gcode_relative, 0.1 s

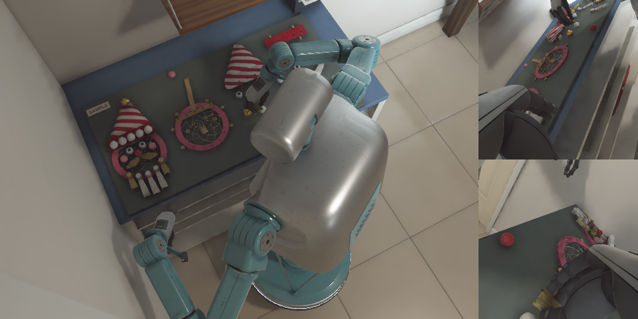R 355 -219 65, 0 -1 -100, 39 92 -1, 15, tips 15 29 125, 23 60 126, 7 57 126. L 329 309 108, 0 0 -100, -50 87 0, 96, tips 15 12 123, 21 -106 124, 4 -106 125. Base. Camera -78 497 1553, 23 -32 -92, -84 -55 -2

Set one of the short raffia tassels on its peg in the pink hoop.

T1 G91 G1 X13.7 Y20.1 Z1.2 A0.0 B0.1 C-0.9 S0.4
